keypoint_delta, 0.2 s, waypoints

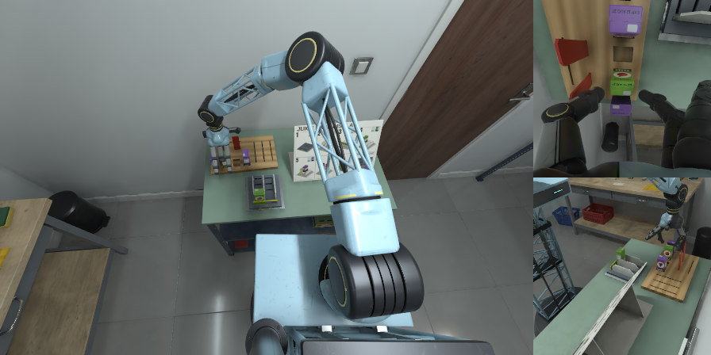R -216 930 673, 0 100 1, 11 1 -99, 58, tips 0 -42 176, 30 123 159, 0 39 178, -30 125 157. Base. Camera 1069, 0 87 49, 100 0 0

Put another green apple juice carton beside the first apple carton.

R501506500499501500500500500t500500500i500503497m500500500r500500500 B500500500
